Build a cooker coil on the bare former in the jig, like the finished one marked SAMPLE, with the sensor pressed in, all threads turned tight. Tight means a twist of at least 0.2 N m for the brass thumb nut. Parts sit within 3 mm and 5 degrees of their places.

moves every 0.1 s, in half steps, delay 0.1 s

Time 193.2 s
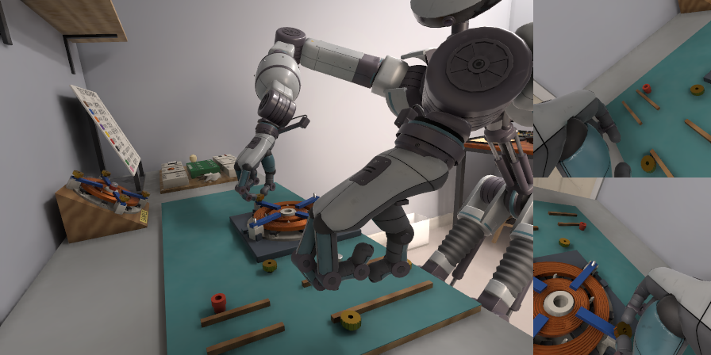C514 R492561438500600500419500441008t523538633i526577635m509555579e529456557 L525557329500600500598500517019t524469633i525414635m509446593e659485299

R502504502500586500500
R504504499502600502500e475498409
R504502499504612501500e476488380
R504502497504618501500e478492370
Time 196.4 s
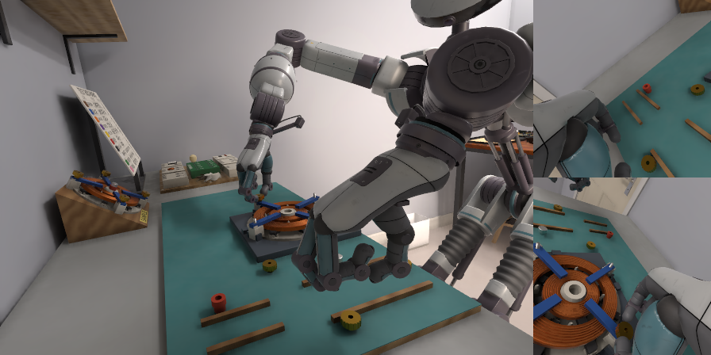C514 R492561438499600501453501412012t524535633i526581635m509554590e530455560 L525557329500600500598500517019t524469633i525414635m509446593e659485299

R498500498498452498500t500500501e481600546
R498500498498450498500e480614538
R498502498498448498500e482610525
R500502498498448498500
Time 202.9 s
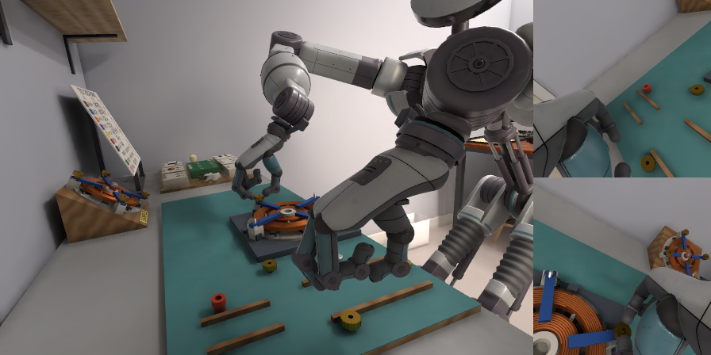C514 R493561438501600498400501509008t521538633i526577635m509555578e523456538 L525557329500600500598500517019t524469633i525414635m509446593e659485299

R504504497506610501500t506513495e485506383
R503506495506588499500
R501504494506558499500
R499506496504528499500
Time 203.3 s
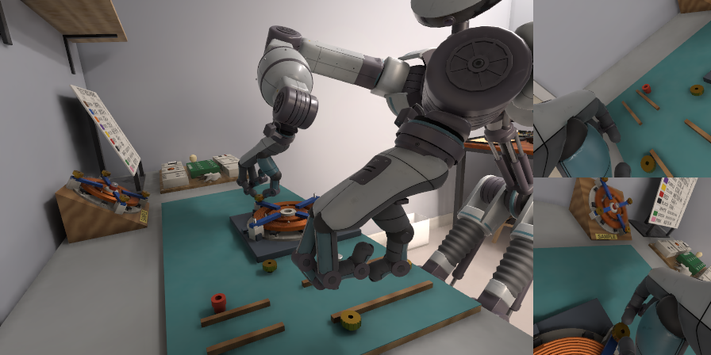C514 R494561439500600498430501572007t519538633i527576634m509555578e521458522 L525557330500600500598500517019t524469633i525414635m509446593e659485299

R498500500500500500500t510513495i502489495
hold
hold
R497502496
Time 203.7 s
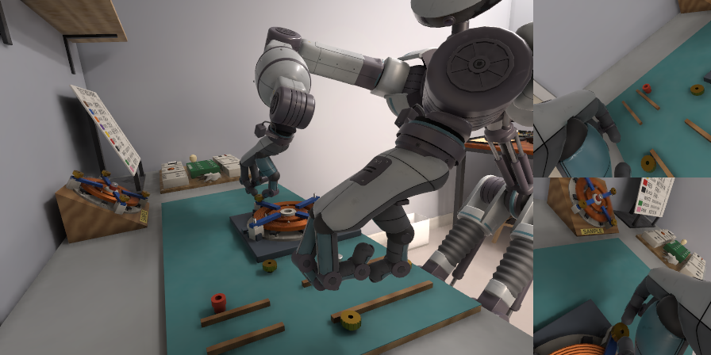C514 R494561439500600498433501574008t521537633i527576634m509555578e521458522 L525556330500600500598500517019t524469633i525414635m509446593e659485299

hold
hold
R497504494502506500500t508516493i502489495
R497506492504514499500i502488495
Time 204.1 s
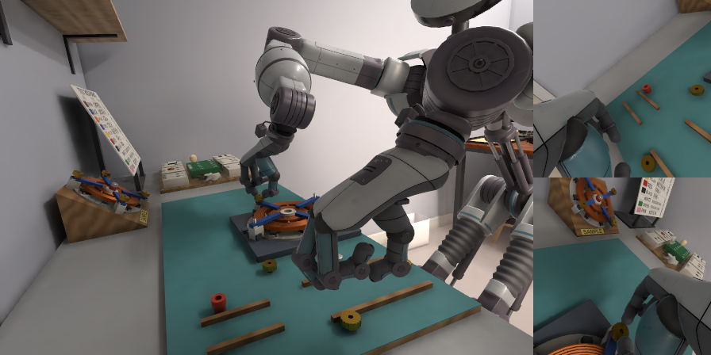C514 R494561439499600498434501575008t520537633i527576634m509555578e521458522 L525556330500600500598500517019t524469633i525414635m509446593e659485299

R496508490504526497500t509516493
R496508490504538497500e496512462
R499508492502546500500e496514462
R497508492502548500500t506515493i502487494e496516462
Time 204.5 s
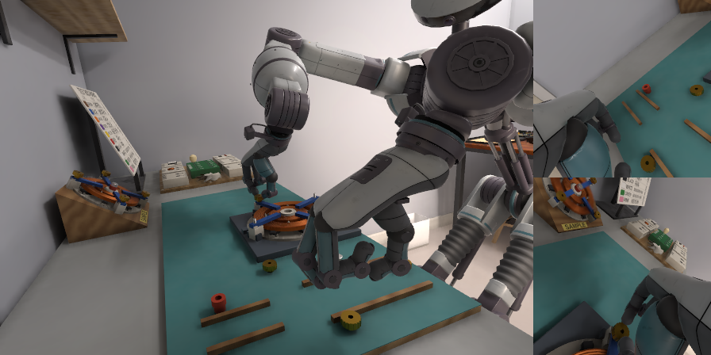C514 R494561439500600500454500589007t519538633i527576634m509555578e520460516 L525556330500600500598500517019t524469633i525414635m509446593e659485299

R497508492502542498500
R497508492502532498500
R497508492502520500500
hold
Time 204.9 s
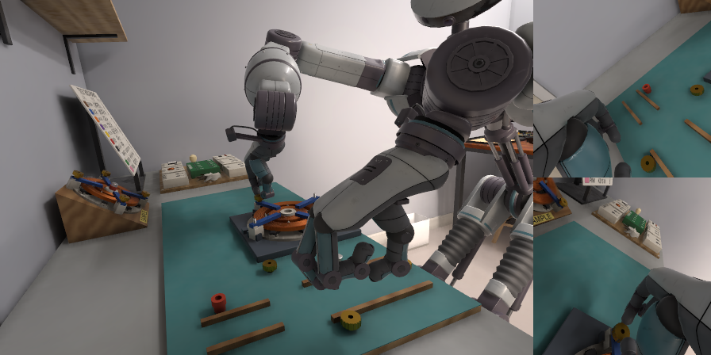C514 R494561438500600500475500597007t515538633i527576634m509555578e519462512 L525556330500600500598500517019t524469633i525414635m509446593e659485299

R497508494
Rt511514494
R498502498500500500500
hold
hold
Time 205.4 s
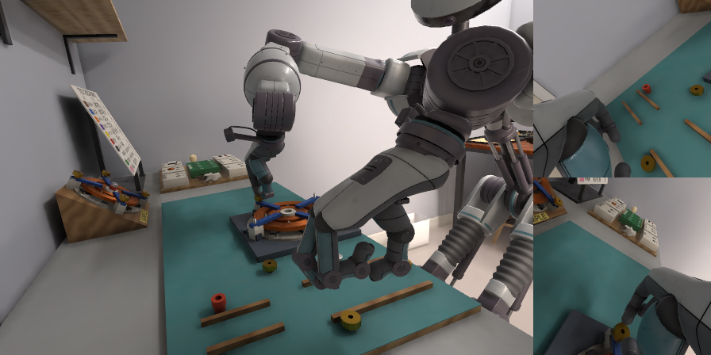C514 R494561438499600500475500597007t516538633i527576634m509555578e519462513 L525557330500600500598500517019t524469633i525414635m509446593e659485299

hold
hold
R498502498500500500500
hold
Rt511515493
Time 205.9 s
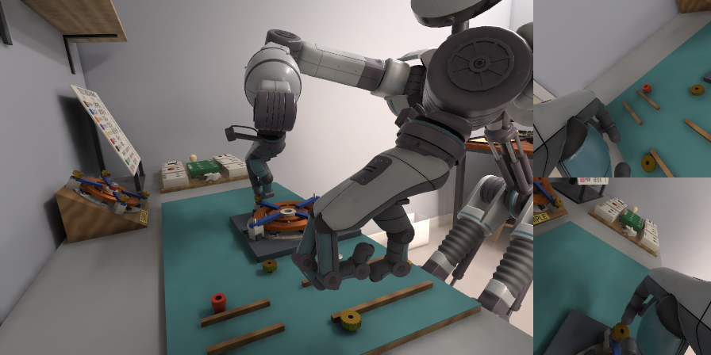C514 R494561438499600500475500597007t517538633i527576634m509555578e519462513 L525557329500600500598500517019t524469633i525414635m509446593e659485299

R498502498
Rt507510496i501492496
R495506497502494498500t501502499i500498499
R493508495501482496500t499500500i500501500
R493508495499460496500t500499500
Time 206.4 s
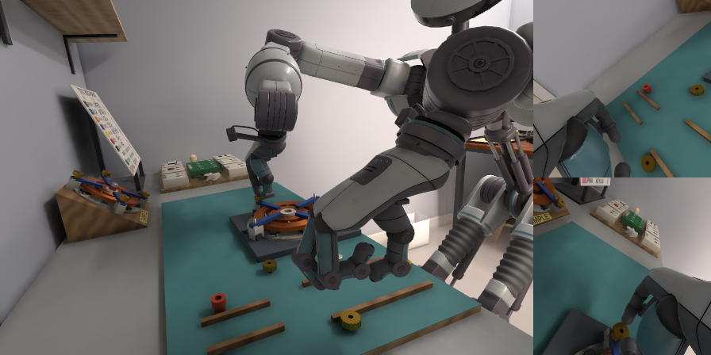C514 R494561438500600500470499595007t516539633i527577634m509555578e519462513 L525556330500600500598500517019t524469633i525414635m509446593e659485299

R494508499500436498500t500498500i500501500e504486534
R496506503500412500500t500497500e509472555
R499502504498394500500t500496500i499503500
R501500504498386498500t500496500e512482599
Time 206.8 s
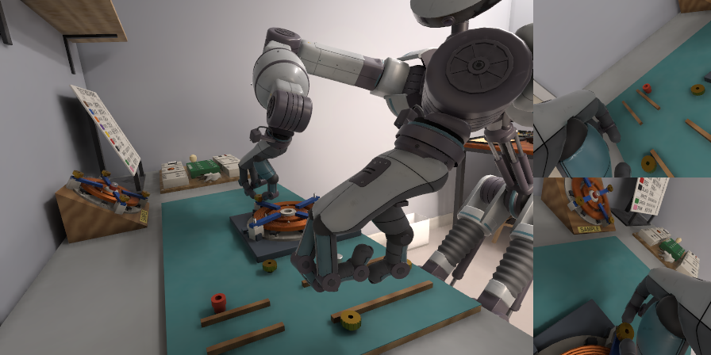C514 R493562438500600501422500563012t516535633i526579634m509555578e521459523 L525557329500600500598500517019t524469633i525414635m509446593e659485299

R499500504498392498500t500497500
R498498502498412500500t502500500i500501500m500499504e505528605
R500500502498438500500t505501500m500498508
R500502500498468500500t506502500m500498509
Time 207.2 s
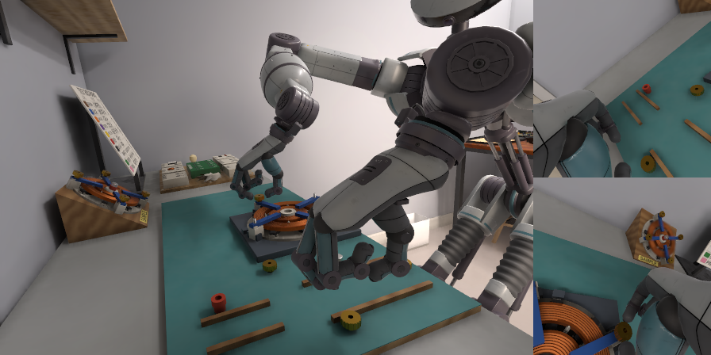C514 R493562439501600501400500505014t518533633i526581635m509554582e522461542 L525557330500600500598500517019t524469633i525414635m509446593e659485299

Rm500500508
R502500500498498500500t503501501m500501507
hold
Rt502502500i500498501
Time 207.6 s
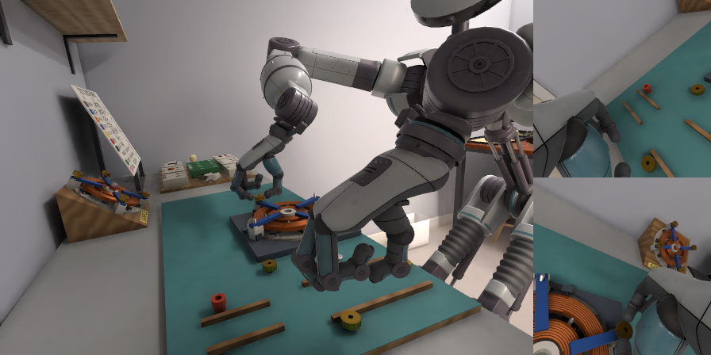C514 R493562438500600501400500500013t523534633i526581635m509554592e523462545 L525557329500600500598500517019t524469633i525414635m509446593e659485299

R498498500498500500500t501505500i500496501m500500501
hold
Rt500499500i501495500
R500498500t501503498i501496498m500500499
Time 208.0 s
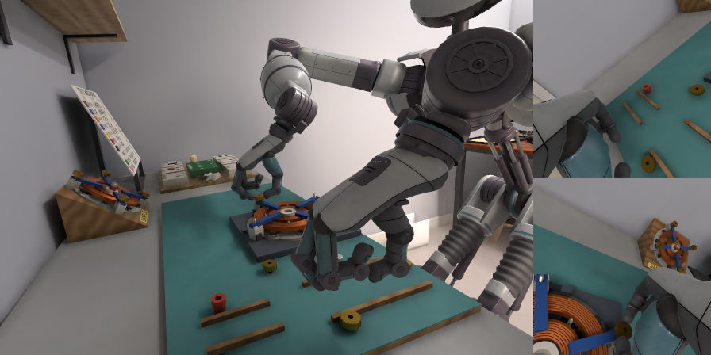C514 R493561438500600500400500500011t524535634i526578636m509554593e523462545 L525557329500600500598500517019t524469633i525414635m509446593e659485299

Rt501509495i502491495m500500497
R502500500500504500500t502516493i503486492m500499496
R502500500500512500500m500500496
R502498498500524500500t501515494i502485493m500500496
R502498498500538500500t502515494m500500496
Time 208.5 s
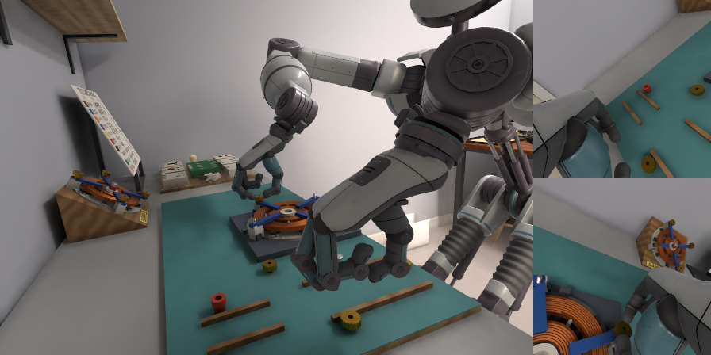C514 R493561438500600499400500506007t524537632i527577635m509554588e522462543 L525557330500600500598500517019t524469633i525414635m509446593e659485299

R502500498500548500500m500500496
R502500500502554500500m500500496e491500445
R502500500502554500500
R502500500502554500500m500500496
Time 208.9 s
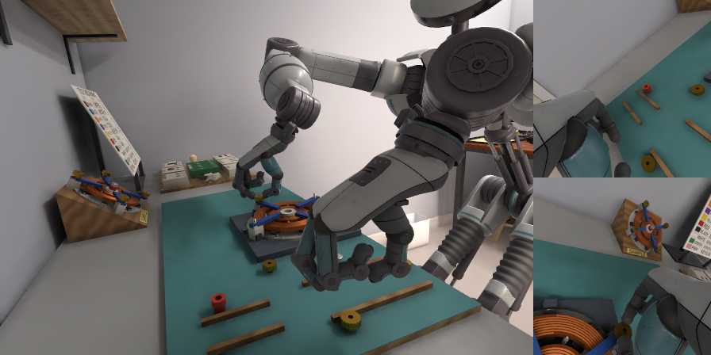C514 R493561438500600499408501540007t521538633i526577635m509554583e520463533 L525557329500600500598500517019t524469633i525414635m509446593e659485299

R502502498502552500500e493504446
R502502498502542500500
R501502496502530500500t508516493m500502498
hold
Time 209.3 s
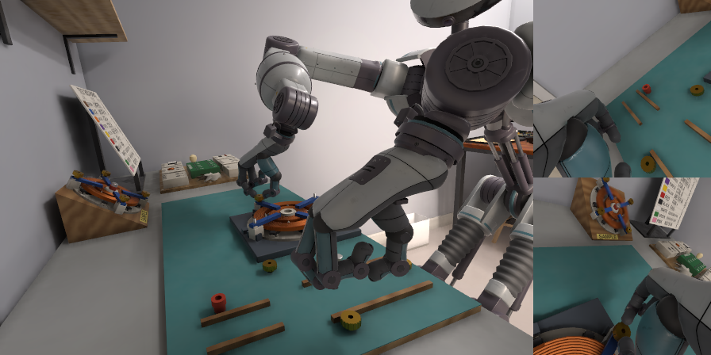C514 R493561439500600499425501567007t519538633i526576635m509554580e519464526 L525557330500600500598500517019t524469633i525414635m509446593e659485299

hold
L499516506
L496536515
L495560521
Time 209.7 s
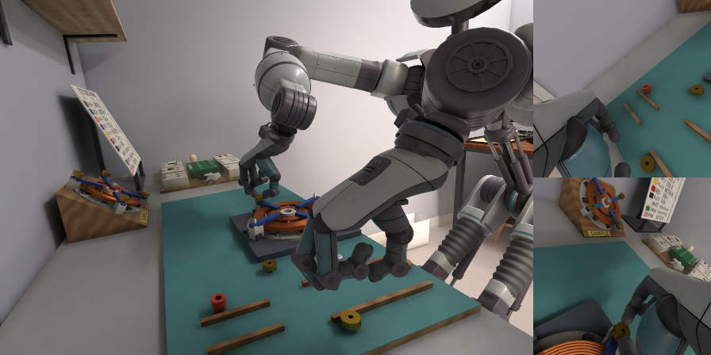C514 R494561439500600499428501569007t519538633i526576635m509556578e519464525 L525559331500600500598500517019t524469633i525414635m509446593e658486299

L496572523
R499502496500502500500 L498570514e480510501
Rt510516493i502487494 L499556506e486508500
L500538500
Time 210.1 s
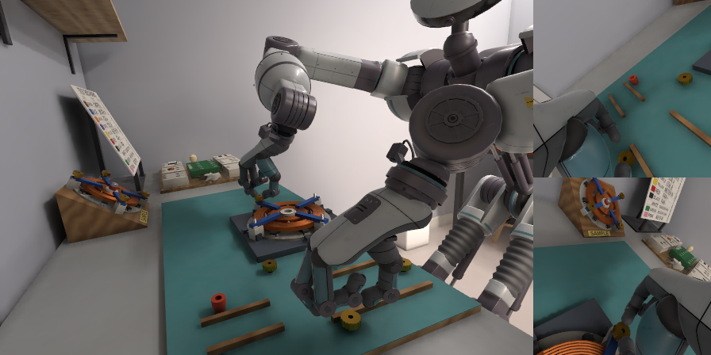C514 R494561439500600499428501569008t519538633i526576635m509556578e519464526 L524572334501600500598499517019t524469633i525414635m509446593e654489299

L500524498
hold
L500506498
hold
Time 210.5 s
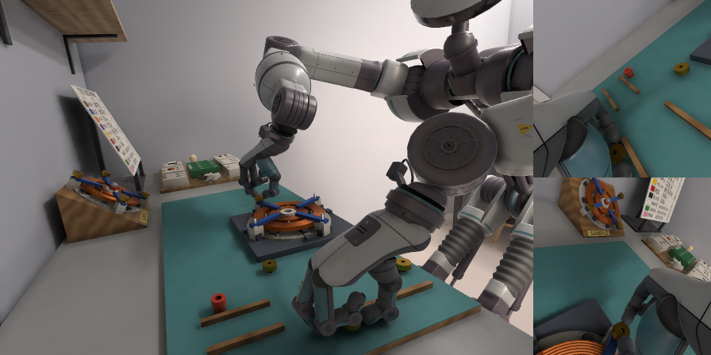C514 R494561439500600499428501569007t520538633i526576635m509556578e519464525 L524576335500600500598500517019t524469633i525415634m509446593e654490299

hold
R500502498500500500500t510516492
Li500499501
hold
hold
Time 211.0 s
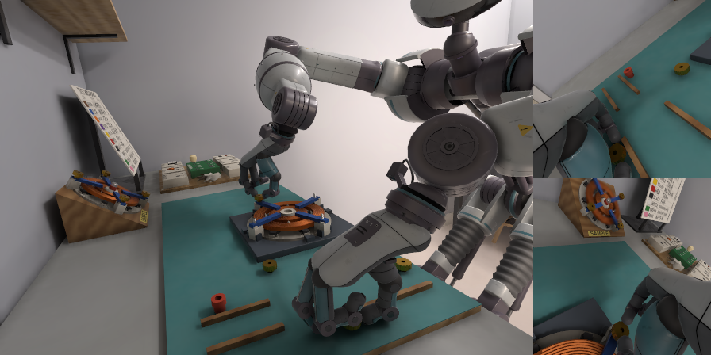C514 R494561439500600499428501569007t521538633i526576635m509556578e519464526 L524576335500600500598500517019t524469633i526415635m509446593e654490299

R497502494t508514493i502489495 L500500498
R495502493t504507497i501495498 L499496496t500496500i500503501
Rt500499500i500499500 Lt500495500i500504500
R495500493i500501500 Li501505500
R497484496t500499500 Li501505500
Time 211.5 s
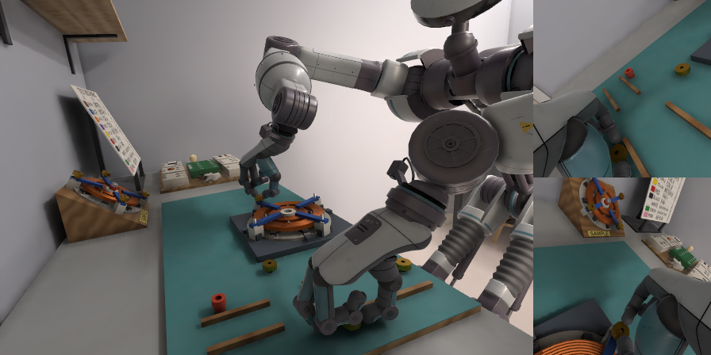C514 R494561439500600499428500569008t521537633i526577635m509556578e519464525 L524575334500600500598500517014t524466633i526418635m509446593e654490299

R499464504502496500500t501499500i500501499 Li501505500
R496444535500482500500t501498500i500503500m500499502 Lt500498500i500505500
R494438572500466500500t502495500i499506500m500499507e528460609 Lt500501500i500501500
R491452603500454500500t502495500i499507500e537472652 Lt500498498i500503498m500500498
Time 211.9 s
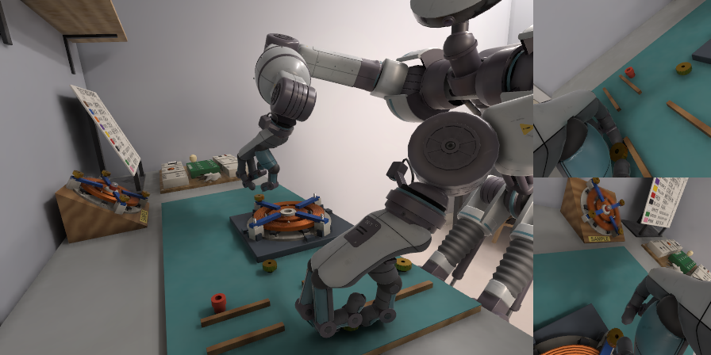C514 R493553442500600500422500563011t522536633i526579635m509555579e522458537 L524576333500600501598500517010t524465633i526422636m509446593e654490299

R491474617500446498500t502497500m500500507e547496673 L501496504t501495498i501506497m500501496
R489494617498442498500i500502500m500500507e557522683 L498480502500498500500t501493497
R488500613498440500500m500500507e569536681 L498462502500494500500t501492498i502508497m500500496
R490502609498440500500e580550675 L501436518500484500500i501508497m500500496
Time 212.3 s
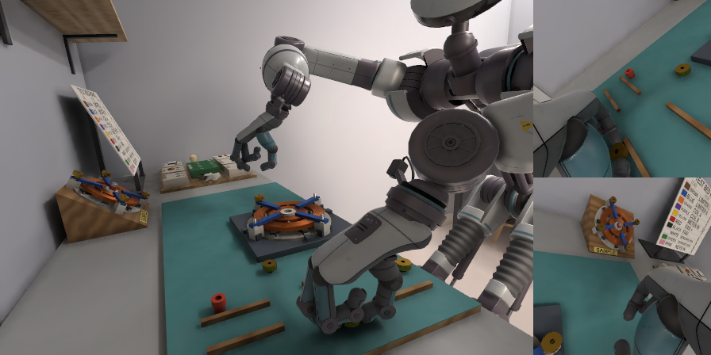C514 R491548466500600500404500528017t524532633i526585635m509555589e534461573 L524573334500600500598500518009t524464632i526423635m509446589e655489299

R491500607498442500500e590560665 L503418540500472498500m500500496
R490502611498442500500e601572654 L504426570498460498500m500500496
R488502613498444500500e609580642 L502446595498450498500m500500496
R487502614498448498500e610598628 L502472611498444498500
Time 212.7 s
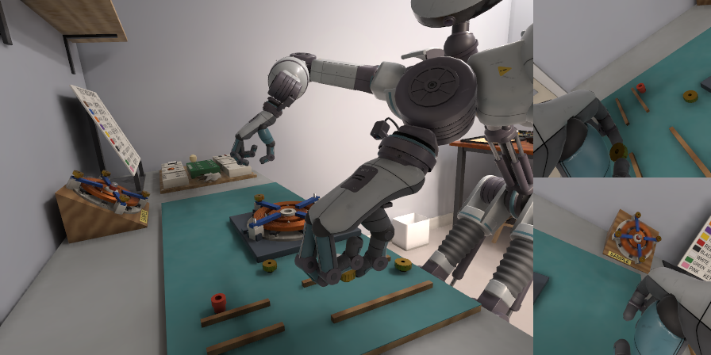C514 R489548489500600500401500486017t524532633i526585635m509555592e555474605 L525559344500600501592500540009t524464633i526424635m509446584e648482301

R486502612498452498500e607608608 L503488613498442498500m500500496
R488502599498462500500e592590580 L505498613498438498500
R490502575498476500500e565560550 L505500613499436496500
R493500546498488500500 L505500615499434496500m500498498
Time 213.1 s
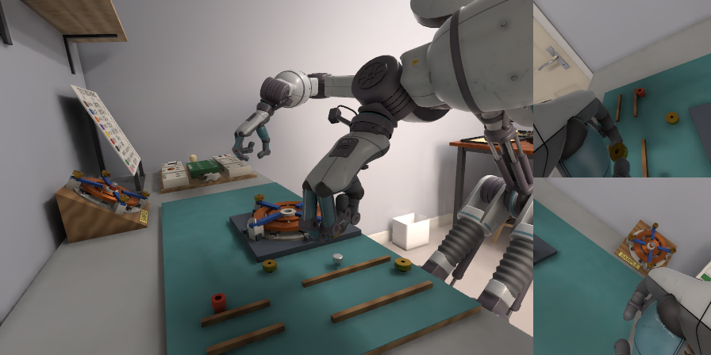C514 R487548510499600500410499456017t524532633i526585635m509555592e573492621 L526556367499600501566500575009t524464633i526424635m509446580e622475310

L505502613497432496500e342478589
L505502615497432496500e350482598
L503502617497434496500e361454616
L504500619499436496500e376428634
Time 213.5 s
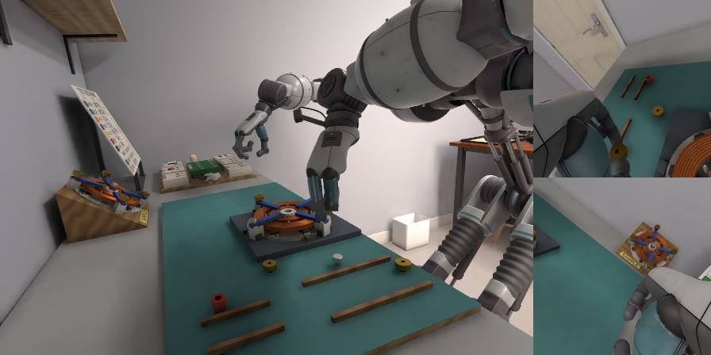C514 R487548514500600499412499453017t524532633i526585635m509555592e575494623 L527556391499600501524499597010t524464633i526424635m509444578e592469329

L506498621497436496500e393412648
L506498609497444496500e418418639
L504498585500460498500e445446607
L503500564502472498500e470426602
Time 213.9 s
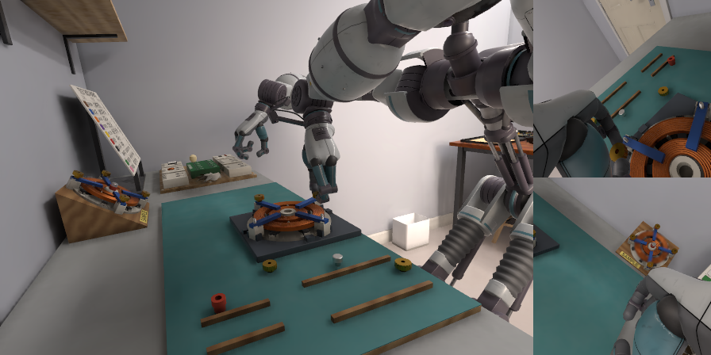C514 R487548514500600499412499453017t524532633i526585635m509555592e575494623 L528556414500600499483501599010t524464633i526424635m509444578e575454356

L505502554502476498500e486386636
L503496556500476498500e499368664
L503494566500476500500e506388671
L502496571500476500500e506422657
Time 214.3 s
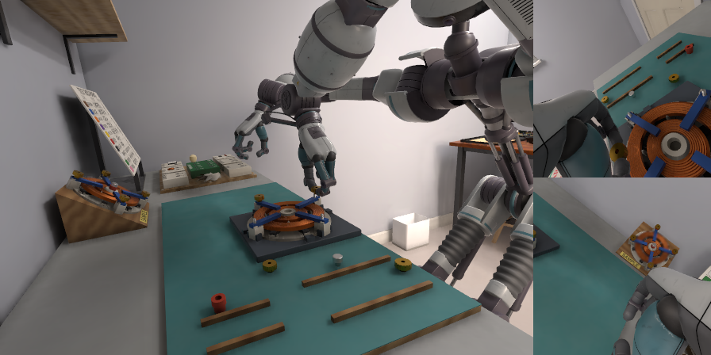C514 R487548514500600499412499453017t524532633i526585635m509555592e575494622 L529556426500600500466500594010t524464633i526424635m509444578e574431387

L500498551500484500500e504458607
R500500498 L500498526502492500500e503482554
L499500508e501494518
hold
